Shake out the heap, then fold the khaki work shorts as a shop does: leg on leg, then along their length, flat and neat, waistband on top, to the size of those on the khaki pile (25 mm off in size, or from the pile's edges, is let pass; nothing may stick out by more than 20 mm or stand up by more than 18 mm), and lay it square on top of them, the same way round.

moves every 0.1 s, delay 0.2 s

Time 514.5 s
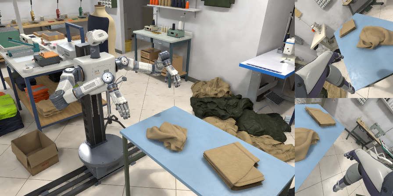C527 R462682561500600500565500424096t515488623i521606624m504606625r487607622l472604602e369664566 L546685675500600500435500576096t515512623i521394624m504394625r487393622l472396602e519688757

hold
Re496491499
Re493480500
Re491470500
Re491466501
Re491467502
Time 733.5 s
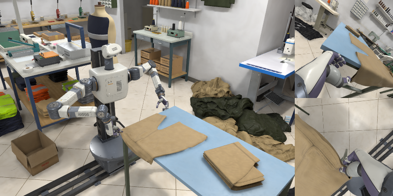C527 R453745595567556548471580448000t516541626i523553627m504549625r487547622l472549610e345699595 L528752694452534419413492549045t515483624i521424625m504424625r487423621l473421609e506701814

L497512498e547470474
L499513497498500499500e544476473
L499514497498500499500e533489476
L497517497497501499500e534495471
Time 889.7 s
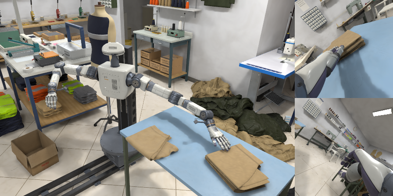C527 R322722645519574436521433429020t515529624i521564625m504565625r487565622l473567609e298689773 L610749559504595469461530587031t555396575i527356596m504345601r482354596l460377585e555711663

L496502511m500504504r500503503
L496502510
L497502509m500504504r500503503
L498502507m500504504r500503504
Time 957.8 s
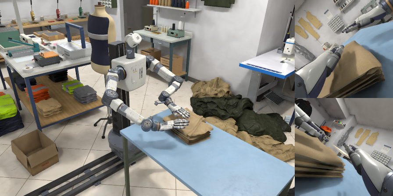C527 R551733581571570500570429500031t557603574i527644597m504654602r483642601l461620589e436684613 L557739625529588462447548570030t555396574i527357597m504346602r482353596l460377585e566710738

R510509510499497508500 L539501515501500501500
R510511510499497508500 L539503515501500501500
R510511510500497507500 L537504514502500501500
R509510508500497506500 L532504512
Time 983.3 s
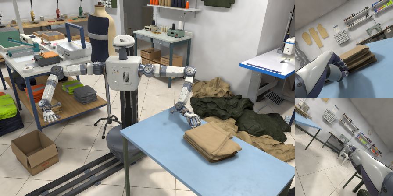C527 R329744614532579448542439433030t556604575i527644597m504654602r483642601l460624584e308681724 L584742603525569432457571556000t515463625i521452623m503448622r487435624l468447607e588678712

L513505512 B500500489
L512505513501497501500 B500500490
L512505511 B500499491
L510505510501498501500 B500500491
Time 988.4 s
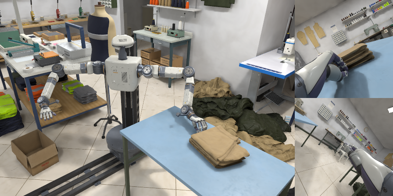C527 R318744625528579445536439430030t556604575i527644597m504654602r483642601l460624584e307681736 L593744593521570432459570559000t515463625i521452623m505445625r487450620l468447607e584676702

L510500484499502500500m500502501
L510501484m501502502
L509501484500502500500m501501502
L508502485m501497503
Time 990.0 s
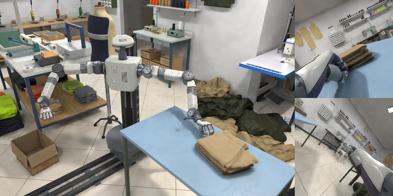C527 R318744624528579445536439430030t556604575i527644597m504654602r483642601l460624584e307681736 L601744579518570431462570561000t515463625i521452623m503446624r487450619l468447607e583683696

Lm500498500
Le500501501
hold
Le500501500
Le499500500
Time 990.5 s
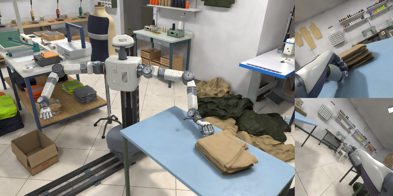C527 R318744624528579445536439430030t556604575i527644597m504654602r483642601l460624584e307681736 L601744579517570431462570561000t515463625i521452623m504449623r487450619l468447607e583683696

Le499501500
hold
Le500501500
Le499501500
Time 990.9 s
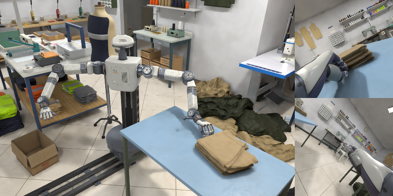C527 R318744625528579445536439430030t556604575i527644597m504654602r483642601l460624584e307682736 L601744579517570431462570561000t515463625i521452623m504448624r487450619l468447607e583683696

Le500501500
Le499501500
hold
hold
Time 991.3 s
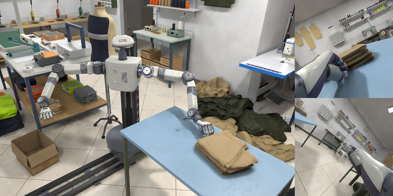C527 R318744624528579445536439430030t556604575i527644597m504654602r483642601l460624584e307682736 L601744579518570431462570561000t515463625i521452623m504448624r487450619l468447607e583683696

hold
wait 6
L500500502
L500500504500499500500e500498502
L500500506e501496503
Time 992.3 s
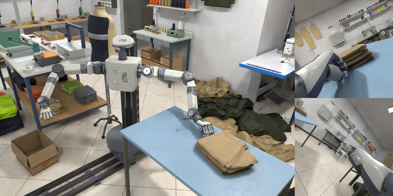C527 R318744624528579445536439430030t556604575i527644597m504654602r483642601l460624584e307682736 L601744579517570431462570561000t515463625i521452623m504448624r487450619l468447607e583683697

L501499506500499500500e500495502
L504499506500499500500e501494502
L506500506e501495502
L507500505500499500500
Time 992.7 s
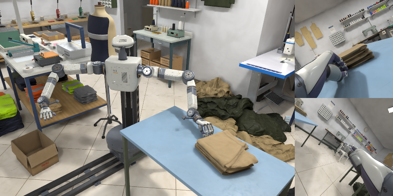C527 R318744624528579445536439430030t556604575i527644597m504654602r483642601l460624584e307682736 L601744582518570431462570560000t515463625i521452623m504448624r487450619l468447607e583682697

L507500505500498500500
L507500504
L508500504
L508500503
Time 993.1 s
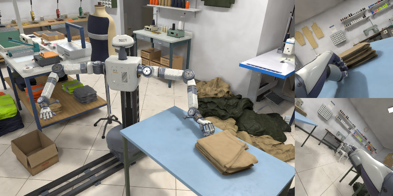C527 R318744624528579445536439430030t556604575i527644597m504654602r483642601l460624584e307681736 L604744584519570431460570560000t515463625i521452623m504448624r487450619l468447607e583681698

L507500502500499500500
L507500501
L506500500
L505500499
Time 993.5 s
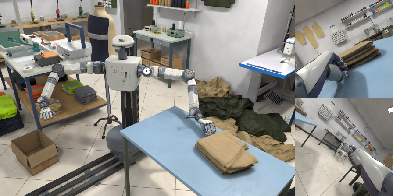C527 R318744624528579445536439430030t556604575i527644597m504654602r483642601l460624584e307681736 L606744585520570431460570559000t515463625i521452623m504448624r487450619l468447607e583680698

L504501497
L506500493500499500500e499509499
Re500500500 L508500491e500517501
L509500488500500500500e500523502
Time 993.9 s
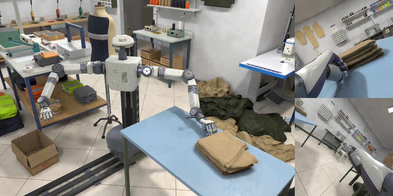C527 R318744624528579445536439430030t556604575i527644597m504654602r483642601l460624584e307681736 L608744584520570431460570559000t515463625i521452623m504448624r487450619l468447607e583680698

Re500497499 L511499485m500497501e499526501
L512500482500501500500m499494503e497516492
Re499500501 L511500481m499490506e494508485
Re498509505 L509500482500501500500m498487506e492505482
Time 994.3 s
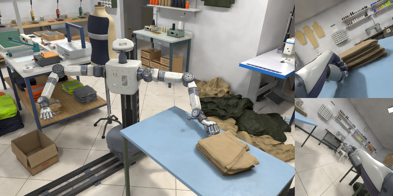C527 R318744625528579445536439430030t556604575i527644597m504654602r483642601l460624584e307683736 L611744580521570431459570559000t515463625i521452623m505452621r487450619l468447607e583688698

Re500501500 L507501482500501500500m498486506e489560504
L507502482m499487504e471593507
Re501494497 L512503483500500500500m500492503e469590503
L528507490500498500500m502498501e468582499
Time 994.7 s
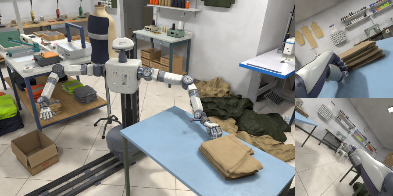C527 R318744625528579445536439430030t556604575i527644597m504654602r483642601l460624584e306683736 L612743572519570431461570560000t515463625i521452623m503444625r487450619l468447607e581691693

L541518500m502507497
L545524503500496501500m501511495
L535523497m500511495
L513514487m500510496
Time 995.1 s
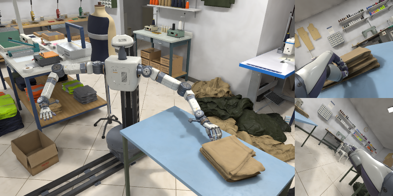C527 R318744625528579445536439430030t556604575i527644597m504654602r483642601l460624584e307681735 L612739563518570431463570561000t515462624i521451623m505444625r487450619l468447607e575706689

L502513483t499497500m499510497
L502514483t499494499
L500514485501501501500t499491498m499509498
Lt500490497
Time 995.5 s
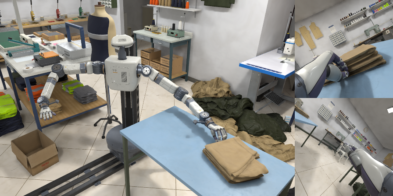C527 R318744625528579445536438430030t556604575i527644597m504654602r483642601l460624584e307681735 L618741561519569430462571560001t515464625i521452622m504444625r488451619l468447607e569714684

L499514492t502488496
hold
hold
hold
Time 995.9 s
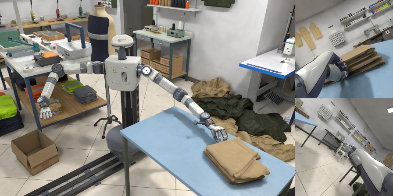C527 R318744625528579445536438430030t556604575i527644597m504654602r483642601l460624584e307681735 L618740560519569430462571560000t513463625i521452622m502444625r487450619l468447607e567714681

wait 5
L499512494
L499509495
L498507496
L498505497
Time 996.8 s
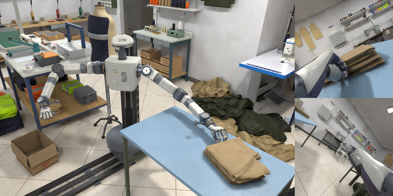C527 R318744625528579445536438430030t556604575i527644597m504654602r483642601l460624584e307681735 L618740559519569430463571560000t513463624i521452622m502444625r487450619l468447607e567714680

L498502498t503499500m503507496l504502500
L497500499t505502501m503509494
L497498499t503502501m502511494l504501500
L497497500t503502501m501512493
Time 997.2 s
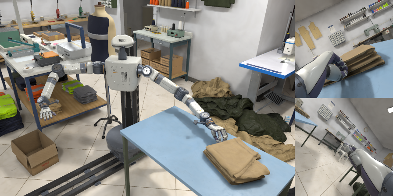C527 R318744625528579445536439430030t556604575i527644597m504654602r483642601l460624584e307681735 L618740560518570431462570560000t514461624i521451623m504445625r487450619l469449607e569712682

L499496500t501500500m500504498l502499500
Lt500499500m500496503l502499500
L500498500m499493504l502499500
hold
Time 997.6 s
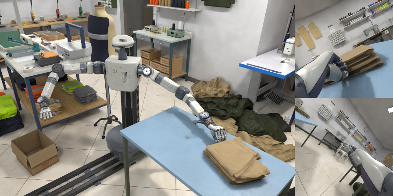C527 R318744625528579445536439430030t556604575i527644597m504654602r483642601l460624584e307681735 L617739560518570431462570561000t515464625i521452623m505455619r487450619l473448607e571711683

hold
L499496504t528486495i503463505m499449508r495454506l488465501
L498492508t546470483i505425493m500403484r493410483l483434483
L497487514t546455468i505417478l487438478
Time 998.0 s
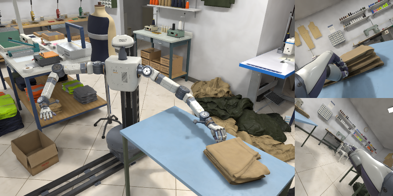C527 R318744624528579445536439430030t556604575i527644597m504654602r483642601l460624584e307681735 L617739560517570431462570561000t514463625i521452623m504449623r487450619l474448607e571710683

L495485517t521450458i503444474m501448474r501454476l496468482
L495480522t496459464i501475481r502488490l502491492
L495476524t489476479m500492492r501493493l502495495e521459527
L496475523502500500500t493491493i501494494m500495495e519445520
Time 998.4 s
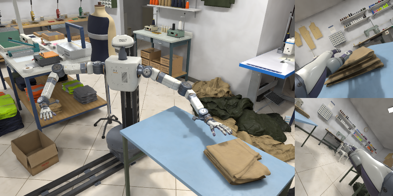C527 R318744624528579445536439430030t556604575i527644597m504654602r483642601l460624584e307681735 L615734565518570431462570560039t567413589i526364605m504352608r482361603l459382590e576705690

L496478519503500499500t496497499m500497497e512428506
L495481515505500499500e501412492
L497477517506501499500t498499499i500499499e494413489
L496473519507501500500i500499498e490427496
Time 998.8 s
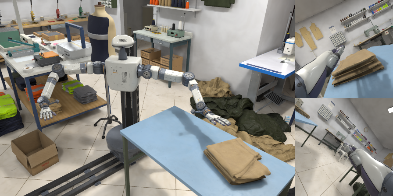C527 R318744625528579445536439430030t556604575i527644597m504654602r483642601l460624584e307681735 L614726573519571432462569562031t557397576i527357597m504346602r482355598l461377585e583686698

L501468524507500499500e492444510
L503468525507499499500i500499498e493455517
L503469524507500499500i500499498e493462519
L503469522508500499500e492465519
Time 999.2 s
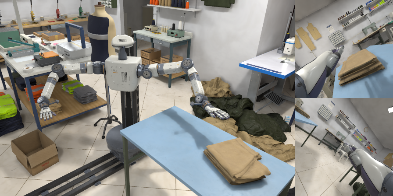C527 R318744624528579445536439430030t556604575i527644597m504654602r483642601l460624584e307681735 L613715581519576438463564567029t555396575i527358598m504347602r482355598l460377585e580657697

L504469521508500499500e491468519
L504468520507500499500
L505471518506500499500
L505475515505500499500
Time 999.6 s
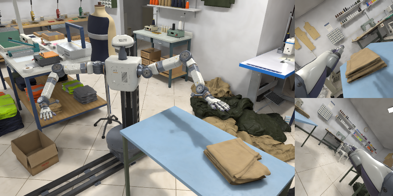C527 R318744624528579445536439430030t556604575i527644597m504654602r483642601l460624584e307681735 L615703590521581446464558573029t555396575i527359600m504347602r482355598l460377585e577644704

L504480511504500499500
L503486508503500499500
L502492504
L501497502501500500500
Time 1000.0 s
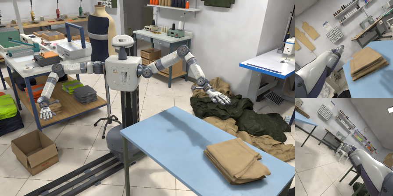C527 R318744625528579445536439430030t556604575i527644597m504654602r483642601l460624584e307681735 L616695595522584450464554576029t555396575i527359600m504347602r482355598l460377585e573634708

hold
hold
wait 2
Le503504502
hold
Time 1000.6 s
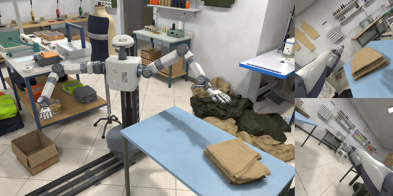C527 R318744624528579445536439430030t556604575i527644597m504654602r483642601l460624584e307681735 L617693596522585452465553577029t555396575i527359600m504347602r482355598l460377585e572632709

Le505507505
Le505507505
Le506509506
Le506508505
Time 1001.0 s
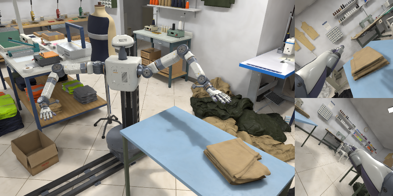C527 R318744624528579445536439430030t556604575i527644597m504654602r483642601l460624584e307681735 L617693596522585452465553577029t555396575i527359600m504347602r482355598l460377585e573633710

Le506509505
Le506509505
Le506510505
Le506511506
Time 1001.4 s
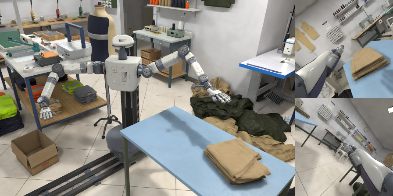C527 R318744624528579445536439430030t556604575i527644597m504654602r483642601l460624584e307681735 L617693596522585452465553577029t555396575i527359600m504347602r482355598l460377585e575636712

L503502500
L506505500501499500500
L511509500502498499500
L514513500502496499500
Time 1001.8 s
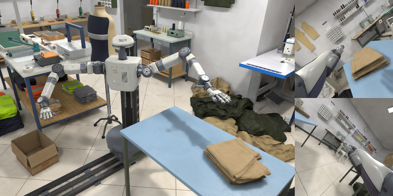C527 R318744624528579445536439430030t556604575i527644597m504654602r483642601l460624584e307681735 L617693596522585452465553577029t555396575i527359600m504347602r482355598l460377585e577640714

L518517501502495499500
L522520501502494500500
L524522501503494500500
L523523500503494500500
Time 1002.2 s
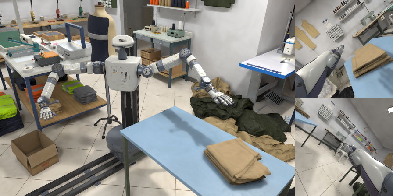C527 R318744624528579445536439430030t556604575i527644597m504654602r483642601l460624584e307681735 L621697596524586454462552577029t555396575i527359600m504347602r482355598l460377585e578642711

L521524499503494499500
L521525499502494499500
L520525499502493499500
L520526499503493499500
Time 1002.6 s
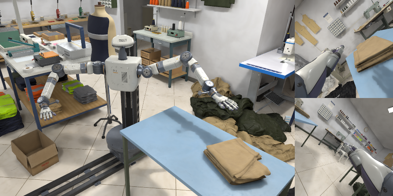C527 R318744624528579445536439430030t556604575i527644597m504654602r483642601l460624584e307681735 L631706597528587460456549575029t555396575i527359600m504347602r482355598l460377585e579647707

L517527497503493499500
L516528496503493499500
L515529495503493499500
L514529495503493499500
